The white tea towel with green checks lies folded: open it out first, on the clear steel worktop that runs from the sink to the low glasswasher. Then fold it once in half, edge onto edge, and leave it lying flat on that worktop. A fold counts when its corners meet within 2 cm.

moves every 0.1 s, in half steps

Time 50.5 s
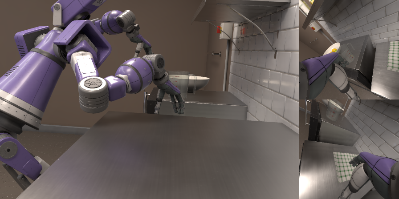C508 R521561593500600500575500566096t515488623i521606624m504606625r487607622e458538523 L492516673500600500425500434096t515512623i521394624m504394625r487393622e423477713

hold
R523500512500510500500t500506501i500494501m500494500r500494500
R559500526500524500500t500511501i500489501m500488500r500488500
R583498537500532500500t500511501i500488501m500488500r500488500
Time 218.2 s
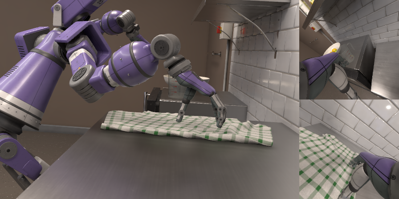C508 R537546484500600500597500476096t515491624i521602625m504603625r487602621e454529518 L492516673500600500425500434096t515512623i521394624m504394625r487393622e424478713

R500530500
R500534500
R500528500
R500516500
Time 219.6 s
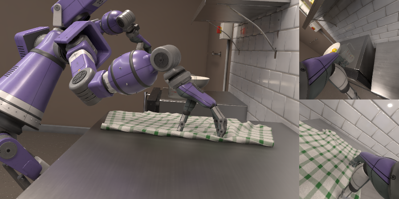C508 R538553480500600500597500476096t515491624i521602625m505602625r487602621e454531519 L492516673500600500425500434096t515512623i521394624m504394625r487393622e424478713

R514504454502504501500
R512504453m499500501
R512504453
R512506453499504502500
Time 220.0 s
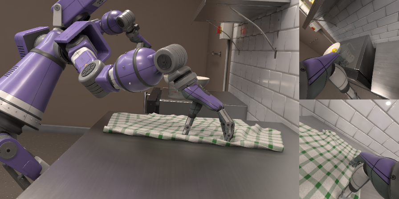C508 R541553471501600501597500475096t515491624i521602625m505602625r487602621e461525519 L492516673500600500425500434096t515512623i521394624m504394625r487393622e424478713

R512506453m498500501
R510506461
R505506480
hold
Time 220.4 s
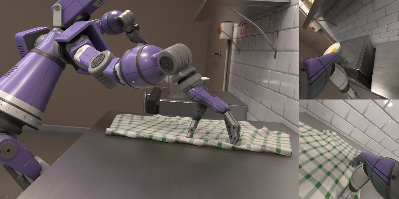C508 R543553465501600500596499474096t515491624i521602625m504602626r487602621e468517521 L492516674500600500425500434096t515512623i521394624m504394625r487393622e424478713

hold
hold
R497484498t500502500i500498500m500498500r500498500
R490464501501504503500t500510502i500497501r500496500
R473460509499514502500t501523503i499490502m500494500r500496500
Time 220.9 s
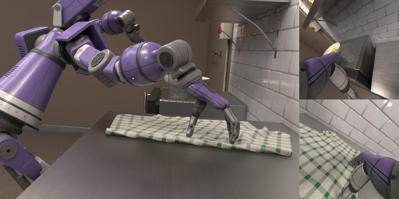C508 R542549465500600500596500473091t515494625i521600626m504600626r487600621e468516520 L492516673500600500425500434096t515512623i521394624m504394625r487393622e424478713

R451470515499526502500t500500499i500501500m500500499r500498500
R436480520499532502500t500499499i500496499m500496500r500494500
R433482522498532503500t500499498i500494498m500491500r500489500
R430486523498534503500t500508499i500492499m500488500r500487500
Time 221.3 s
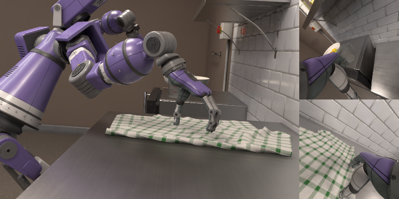C508 R531544468499600499589500455081t515500625i521596626m504597625r487595621e453526517 L492516673500600500425500434096t515512623i521394624m504394625r487393622e424478713

R427486524499536502500t500509499i500492499m500488499r500487500
R430490523499534502500t500510500i500489500m500488500r500487500
R430492523500532504500t500511500i500488500m500488500r500488500
R427496524500534504500t500511500i500488500m500489500r500495500
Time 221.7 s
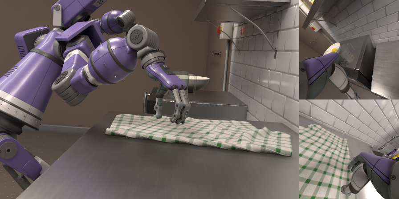C508 R514542474497600497573501432051t515514625i521581625m504579625r487576621e440532517 L492516673500600500425500434096t515512623i521394624m504394625r487393622e424478713

R426498525498536503500t500508500i500495500m500495500r500496500
R428502526498536503500t500502500i500495500m500497500
R431506526500534504500i500498500e447508505
R431508526500534504500t501513497i500491498m500495499e436492501
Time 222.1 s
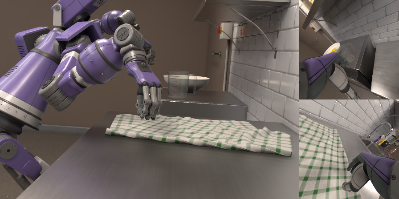C508 R498542479494600497552500415038t515520624i521573625m504573625r487573621e429537519 L492516673500600500425500434096t515512623i521394624m504394625r487393622e424478713

R428508526498534503500t500501500i500499500m501500500e430478500
R428508526499534502500t500510498i500494499m500497499e429472501
R431508526499532502500t499495501i500503501m500501501e432468503
R453504516501522503500e457476502
